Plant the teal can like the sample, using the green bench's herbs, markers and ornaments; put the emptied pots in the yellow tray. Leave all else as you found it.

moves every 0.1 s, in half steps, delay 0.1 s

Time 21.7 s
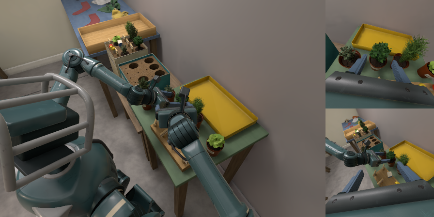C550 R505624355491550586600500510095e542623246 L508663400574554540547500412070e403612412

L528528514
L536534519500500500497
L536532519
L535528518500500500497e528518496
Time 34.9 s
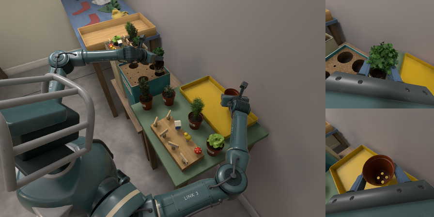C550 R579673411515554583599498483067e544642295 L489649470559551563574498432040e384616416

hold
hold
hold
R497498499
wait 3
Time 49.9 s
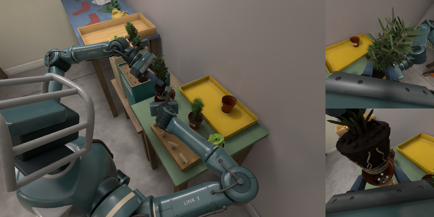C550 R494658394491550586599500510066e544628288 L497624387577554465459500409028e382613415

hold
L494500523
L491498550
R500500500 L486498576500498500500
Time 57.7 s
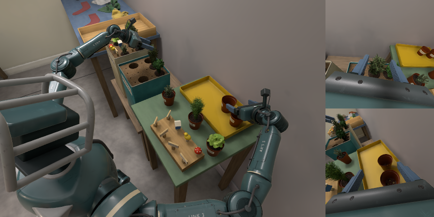C550 R577657384481551584598502521095e548643278 L478636484581554525530499405060e381625419

R410468464500506500500 L491408480500504500500
R409470465500504500500 L502422462500508500500
R406472464500504500500 L524466439500512500500
R406472464500504500500 L541514421500516500500
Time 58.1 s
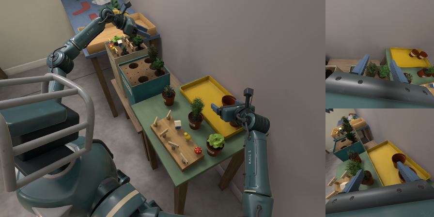C550 R557649377486550585599501516095e548639261 L477617477582554522526499403060e383616416

R409472465500504500500 L547540418500518500500
R409472465500504500500 L547544418500518500500
R411474466498504501500 L547544415500518500500e492508502
R417474468498504501500 L547546415500518500500e499508503
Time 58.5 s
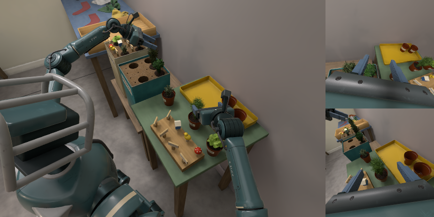C550 R536642369489550586599500512095e546636251 L487626458584554511513499401060e379619417

R431478474 L547546415500518500500e506510503
R451486481500502500500 L548544417500518500500e514510504
R475492491 L548544417500520500500e518510504
L547544418500518500500
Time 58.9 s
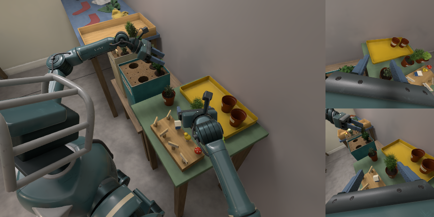C550 R523638365492550586600500510095e544633248 L497636439584554499499500400060e380620417

L546546416500518500500
L546544416500518500500
L547544418500518500500
L546546416500518500500
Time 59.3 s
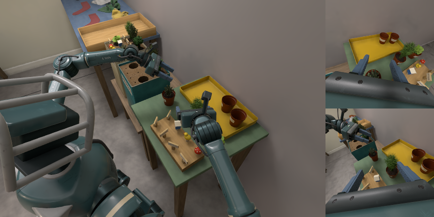C550 R523638365491550586600500510095e544633248 L507646421583554488485500401060e386623418

L546546416500518500500
L546544416500518500500
L545542419500518500500e553512494
L542542423500518500500e548512492
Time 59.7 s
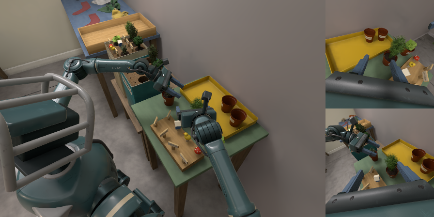C550 R523638365491550586600500510095e544633248 L517656402580554476472500404060e396626418

L535534438500514500500
L525524457500510500500
L513512477
hold
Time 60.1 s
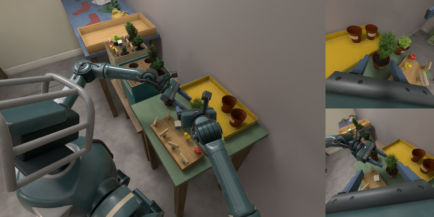C550 R523638365491550586600500510095e544633248 L524663389578555468462500407060e406629416

hold
hold
L511512487499500498497
L524526473
L537532471
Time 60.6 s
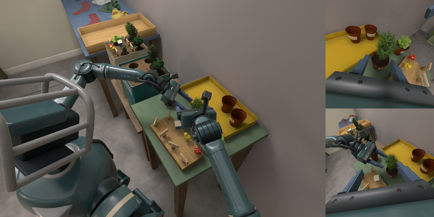C550 R523638365491550586600500510095e544633248 L525664388578554468462500407060e407629416

L540532476
L538530482
L535524485502500499497
L521512493
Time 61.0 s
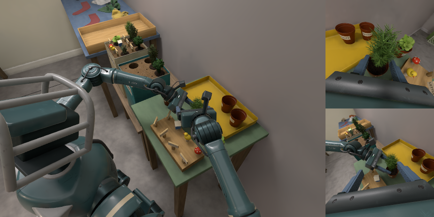C550 R523638365491550586600500510095e544633248 L533671382578554468462500407057e416632412

L505504497500500500497
hold
L500500500500500500497
hold
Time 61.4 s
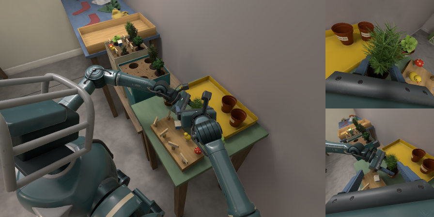C550 R523638365491550586600500510095e544633248 L535673381578554468462500407051e419633411

L500500500500500500497
hold
L500500500500500500497
hold
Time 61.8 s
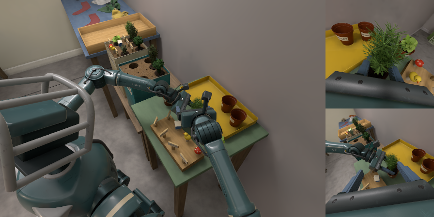C550 R523638365491550586600500510095e544633248 L535673381578554468462500407045e419633411

L500500500500500500497
hold
L500500500500500500497
hold
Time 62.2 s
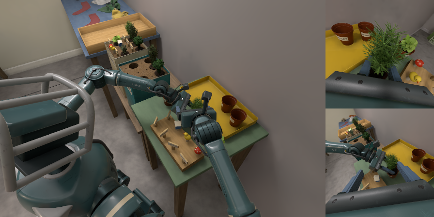C550 R523638365491550586600500510095e544633248 L535673381578554468462500407039e419633411

L500500500500500500497
hold
L500500500500500500497
hold
L500500500500500500497
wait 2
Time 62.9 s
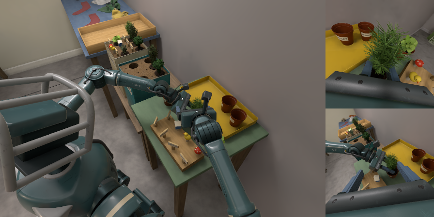C550 R523638365491550586600500510095e544633248 L535673381578554468462500407032e419633411

L500478500
L500452500500500500497
R499500498 L500424500
L496410502
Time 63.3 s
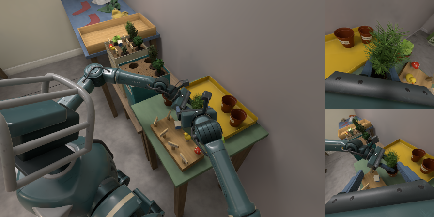C550 R523638365491550586600500510095e544633248 L535666381578554468462500407032e418631411

L488402504
R496500502 L475406504
R479500507 L447428506499502498500
R459500513 L422450511
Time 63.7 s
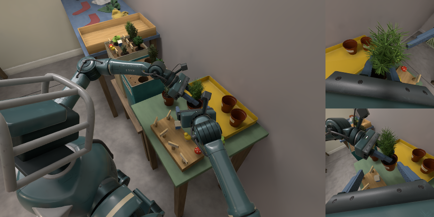C550 R522638365491550586600500510095e544633248 L531646382578554468462500407032e415622410

R437500523499500498500 L408464515500502500500e416480521
R424502527 L407474514e412490518
R418502529 L405480513500504500500e410498514
R421500527e498466564 L411482512
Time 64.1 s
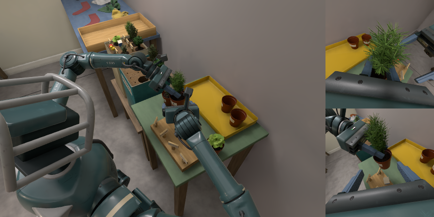C550 R507638370491550586599500510095e546629257 L511638385578554467461500408032e397618415

R434502522 L428484509
R454502516 L449488507498502501500
R477500508 L474496503
hold
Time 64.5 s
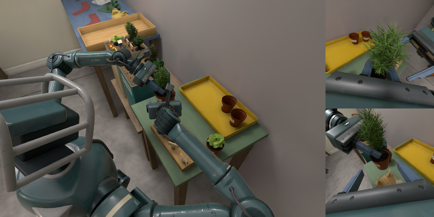C550 R494638375491550586599500510095e546623270 L497635387577553466460500409032e381618417

L500500500
hold
hold
hold
R501508518499500498487
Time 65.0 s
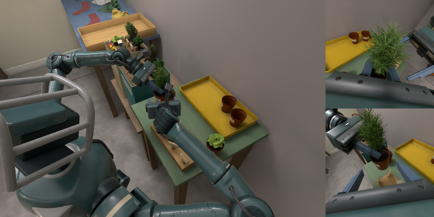C550 R494638375491550586599500510095e546623270 L497635388577554465459499409032e380619417

R501516536
R500522546
R500524550
R497526549
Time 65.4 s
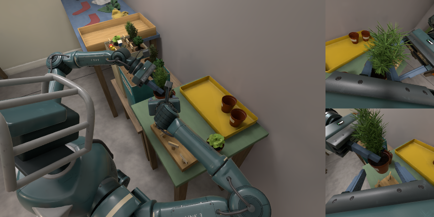C550 R495641382491550586599499510082e545624277 L497635388577554465459499409032e380619417

R495526546
R494522540
R495518532500502500500
R498510517
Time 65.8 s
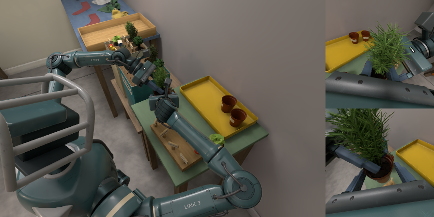C550 R494646392491550586599499510082e544626286 L497635387577554465459499409032e380619417

hold
R502500499
hold
L500500500
hold
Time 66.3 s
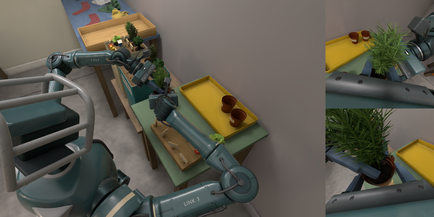C550 R494648394492550586600499510082e544627288 L497635387577554465459499409032e380619417

R500500500500500500481
hold
hold
hold
hold
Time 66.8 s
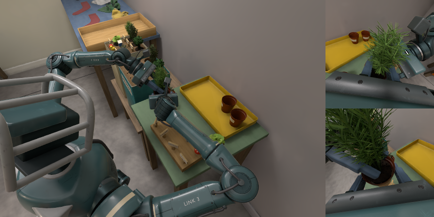C550 R494648394492550586600499510068e544627288 L497635387577554465459499409032e380619417

hold
hold
R500500500500500500496
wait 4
R500500500500500500504
hold
R500502500
R500506500
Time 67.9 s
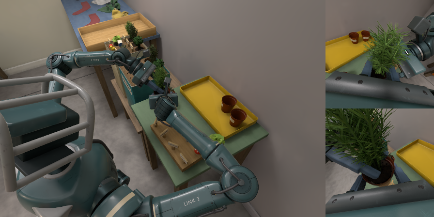C550 R494648394492550586600499510067e544627288 L497635387577554465459499409032e380619417

R500510500
R500514500e501498497
R500512500e501498497
R500508500
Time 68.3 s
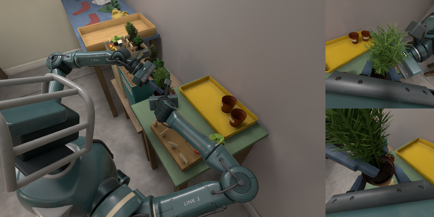C550 R494650394492550586600499510067e544627288 L497635387577554465459499409032e380619417

R500508500
hold
hold
hold
R500514500 L500486500
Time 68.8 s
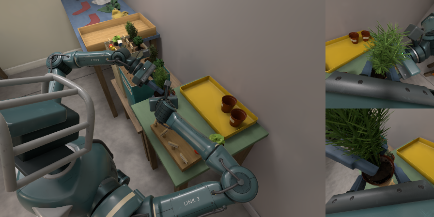C550 R494651394492550586600499510067e544628288 L497635387577554465459499409032e380619417

R500528500 L500472500
R500532500 L500466500
R500530500 L500466500
R499518498 L500466500
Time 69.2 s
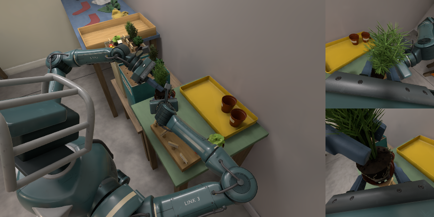C550 R494656394492550586600499510067e545631289 L497630387577554465459499409032e381617416

L500470500
L499480498
hold
hold
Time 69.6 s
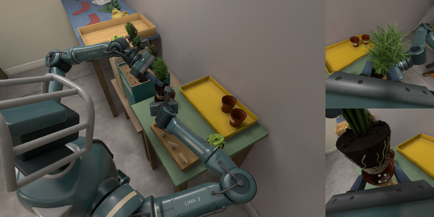C550 R494658394492550586600499510067e545633289 L497624387577554465459499409032e382615415

hold
R520502516500504500500 L490500524
R541506534500508500500 L476500549
R560510552501510502500e496502514 L465500574500498500500
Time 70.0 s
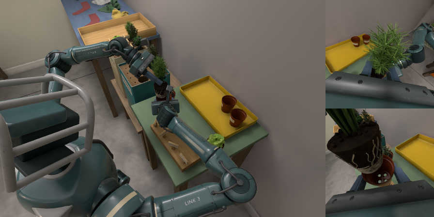C550 R497659396494551586600499507067e545633289 L495624391577554465459500409032e381616416

R573508563501514502500 L459500588500494500500
R579508566500516500500 L455506597500486500500
R582510567500516500500 L454514600500480500500e455510497
R582510567502516499500 L456516599500474500500e456506494
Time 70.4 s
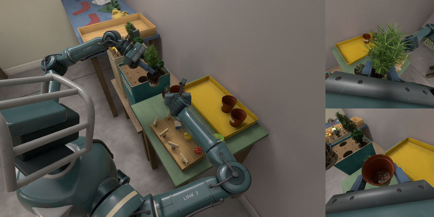C550 R513661410502551586600500497067e544634294 L486625411579553471466499406032e373621417

R584510568502516499500 L455516602500470500500
R583510569500516500500e479504545 L455520602500468500500
R583510569500516500500e473500551 L455522602500468500500
R582510567502516499500 L454520600501468502500
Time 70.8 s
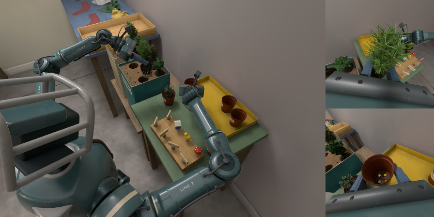C550 R532664425513551585599500485067e540635303 L477629433584553490488499401032e364623416

R584510568502516499500 L453520603501468502500
R578512565500516500500 L457518598502470499500
R571516560500514500500 L455520597500470500500e485504497
R546528539502510499500 L455520597500470500500e489500497
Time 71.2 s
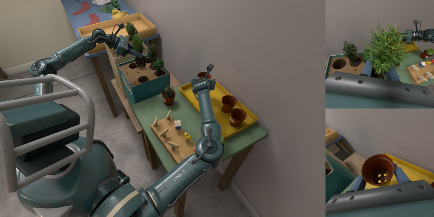C550 R551667439523551583597500474067e531638317 L467634456584553510512500401032e359626415

R521538518 L456518599502470499500
R508530507 L466522598500470500500
L481524599500472500500
L501528595500478500500
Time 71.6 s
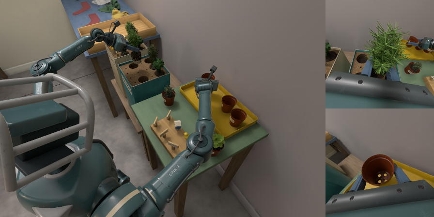C550 R555673443526550583596500471067e525643324 L459639479580553529535500406032e358627415

L522532586500482500500
L543532575500488500500
L557530563500494500500
L554526546
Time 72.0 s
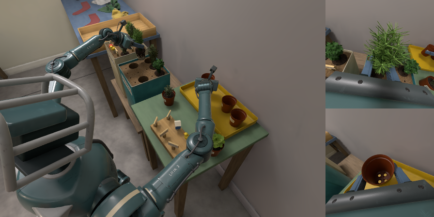C550 R555673443526550583596499471067e525643324 L465645497576553538545499411032e373629419

L546518530
L528510514
L511504503
L503498501502498499500
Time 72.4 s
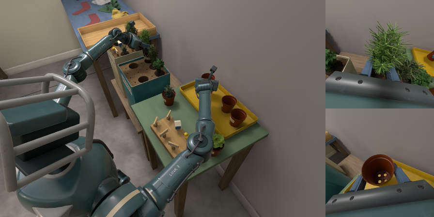C550 R555673443525550583596500471067e525643324 L473649503575553538545499411032e391632419

R500500500 L502498499
hold
hold
hold
hold
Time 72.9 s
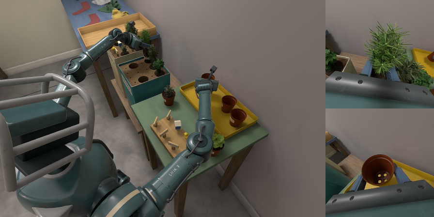C550 R555673443525550583596500471067e525643324 L473649503575553539546500411032e391632419

R500512500 L502506499
R499524498 L502512499
R500530500 L502516499
R500526500 L501516497
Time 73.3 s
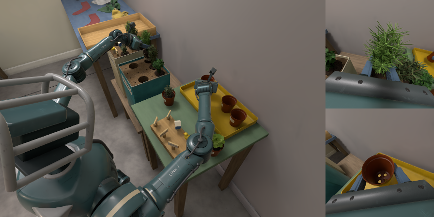C550 R555677443525550583596500471067e525644324 L474651503575553539546500411032e390632420

R498524501 L500516500
R500522500 L498514501
R500522500
R500520500
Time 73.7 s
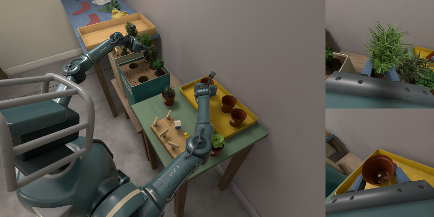C550 R555682443525550583596499471067e525647325 L474654503575553539546500411032e390634420

R500512500
L500500500
R500500500500502500500
hold
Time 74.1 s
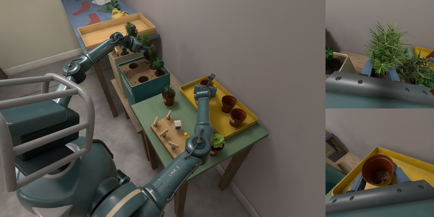C550 R555684443526550582596500471067e524648325 L474654503575553539546500411032e389634420

hold
L500512500
L502528499
L500536500
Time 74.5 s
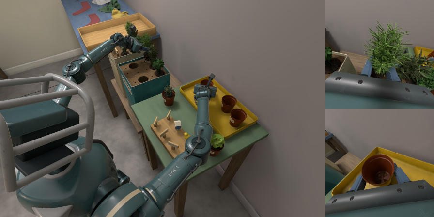C550 R555684443526550582595500470067e524648325 L474656503575553539546500411032e389635420

L499534498
L499532498
L500526500
L500516500
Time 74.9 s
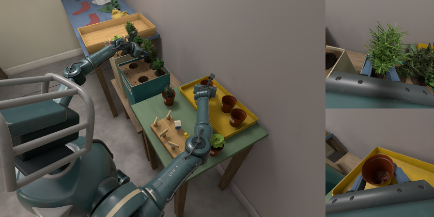C550 R555684443526550582595499470067e524648325 L474664503575553539546500411032e388638420

hold
hold
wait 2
R499500498500500500516 L500500500500500500516
hold
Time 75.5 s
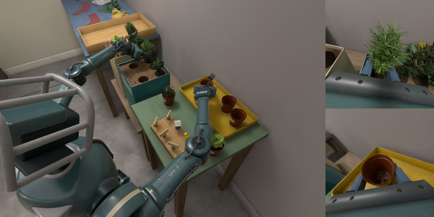C550 R555684443526550582595499470067e524648325 L474665503575553539546500411032e388639420

R502498499
hold
hold
hold
